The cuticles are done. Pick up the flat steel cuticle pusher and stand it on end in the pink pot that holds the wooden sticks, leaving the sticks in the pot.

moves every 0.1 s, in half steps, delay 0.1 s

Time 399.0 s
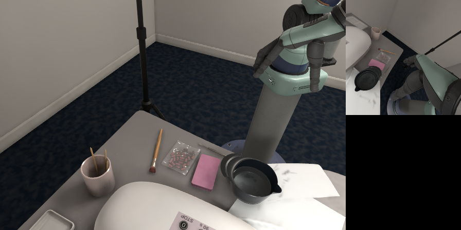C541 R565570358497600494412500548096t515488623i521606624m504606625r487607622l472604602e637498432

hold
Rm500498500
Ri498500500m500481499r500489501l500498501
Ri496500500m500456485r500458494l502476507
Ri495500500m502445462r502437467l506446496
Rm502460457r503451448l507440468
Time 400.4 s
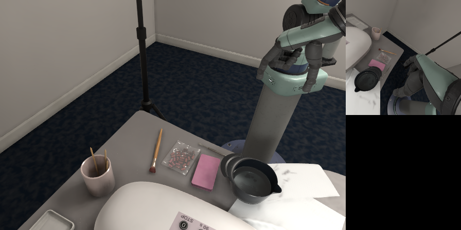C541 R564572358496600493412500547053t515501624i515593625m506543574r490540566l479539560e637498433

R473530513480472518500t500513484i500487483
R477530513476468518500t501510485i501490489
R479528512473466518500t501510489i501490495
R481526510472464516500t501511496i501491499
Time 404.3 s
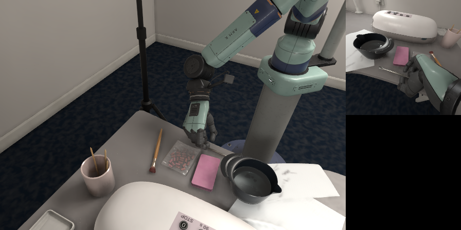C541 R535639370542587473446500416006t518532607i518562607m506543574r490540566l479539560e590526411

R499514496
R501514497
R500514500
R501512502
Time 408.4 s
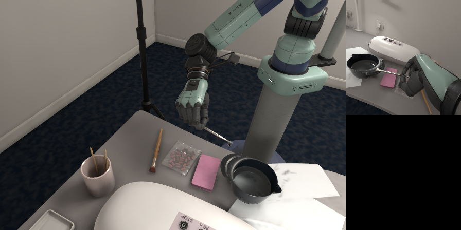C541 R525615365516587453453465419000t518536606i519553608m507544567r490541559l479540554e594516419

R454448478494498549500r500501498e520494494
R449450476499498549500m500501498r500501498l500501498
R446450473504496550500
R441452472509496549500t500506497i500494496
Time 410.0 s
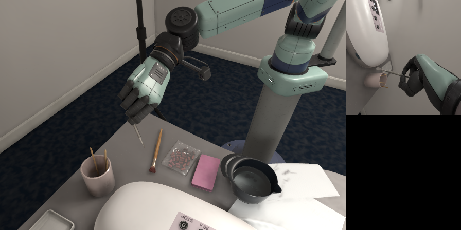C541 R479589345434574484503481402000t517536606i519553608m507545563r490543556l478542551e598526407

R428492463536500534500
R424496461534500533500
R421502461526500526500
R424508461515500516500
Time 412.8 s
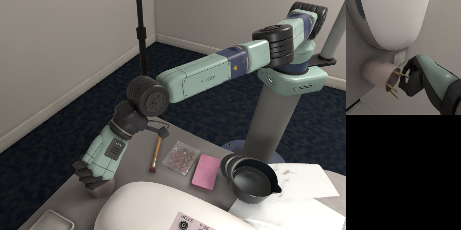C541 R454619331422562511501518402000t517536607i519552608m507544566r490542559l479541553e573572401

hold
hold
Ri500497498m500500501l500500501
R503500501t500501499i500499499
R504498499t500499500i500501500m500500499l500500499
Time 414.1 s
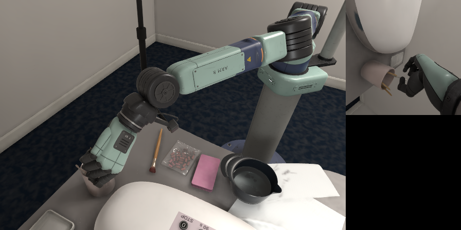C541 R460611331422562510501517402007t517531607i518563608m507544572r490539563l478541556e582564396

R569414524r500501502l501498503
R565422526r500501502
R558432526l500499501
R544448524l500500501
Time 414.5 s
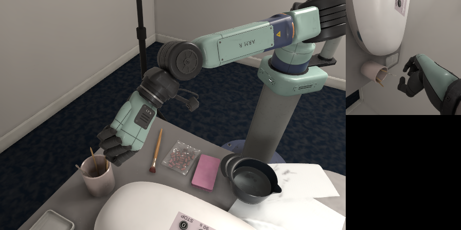C541 R471597334422562510501517401007t517531606i518563608m507544574r490540565l479539559e596549394

R530464516
R515482509
hold
hold
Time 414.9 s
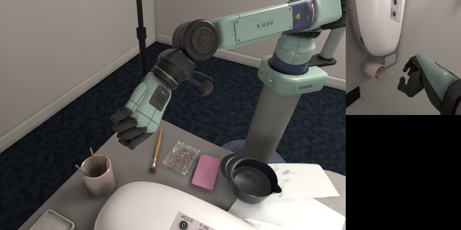C541 R477590337422562510501517402007t517531606i518563608m507544574r490540566l479539560e603542394

hold
R500498500t500494500i499506499
Rt499484503i497517501
R500498500t498482511i497524514
R500498500t498479516i498521517
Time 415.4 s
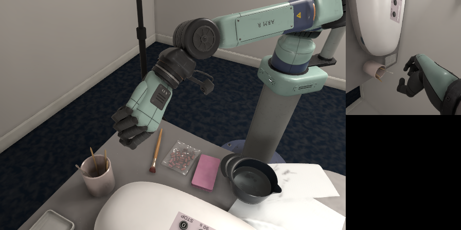C541 R478589338422562511501518402018t517524607i517570608m507544574r490540566l479539560e603542394

Rt500484513
Rt502489507i501505504
Rt500496502i500502501
Rt500498500
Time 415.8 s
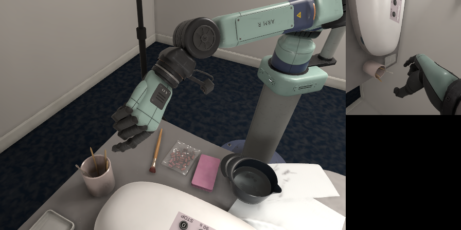C541 R478589338422562511501518402051t516502624i515592625m507544574r490540566l479539560e603542394

Rt499499500
Rt499499500
hold
hold
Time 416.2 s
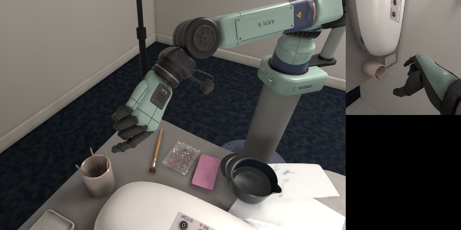C541 R478589338422562511501518402054t516500624i515593626m507544574r490540566l479539560e603542394

hold
hold
hold
hold
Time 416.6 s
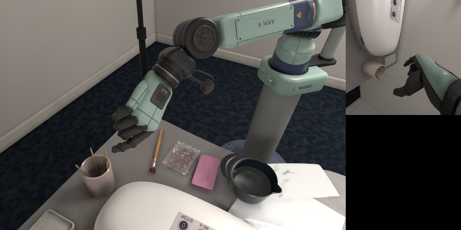C541 R478589338422562511501518402054t515500625i515593626m507544574r490540566l479539560e603542394

hold
hold
hold
hold
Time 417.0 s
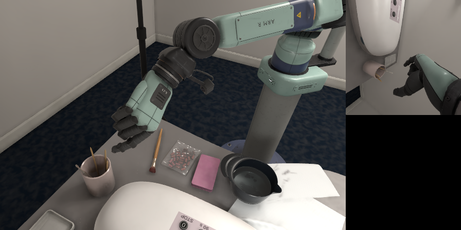C541 R478589338422562511501518402054t515500625i515593626m507544574r490540566l479539560e603542394

done
